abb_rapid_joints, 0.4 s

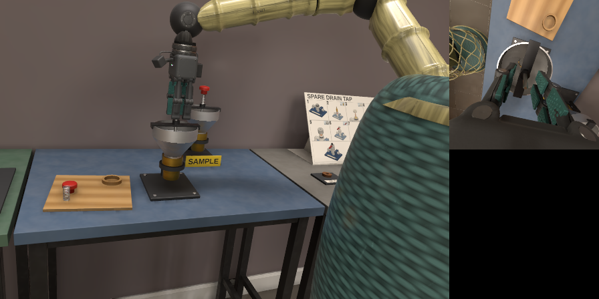R joints 134 20 55 98 130 72 -14, 710 9 1014, 0 0 -100, 95 -31 0, 40. Torso joints 489. Camera -60 537 1215, 70 -65 -30, -64 -75 13
MoveAbsJ [133.9,20.3,55.4,98.2,130.2,72.3,-13.6], vmax, fine, tool0;
g_MoveTo 40.2;
Set_torso [489.4];

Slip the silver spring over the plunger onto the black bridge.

MoveAbsJ [136.2,19.2,56.5,94.8,133.0,75.2,-13.7], vmax, fine, tool0;
Set_torso [488.0];
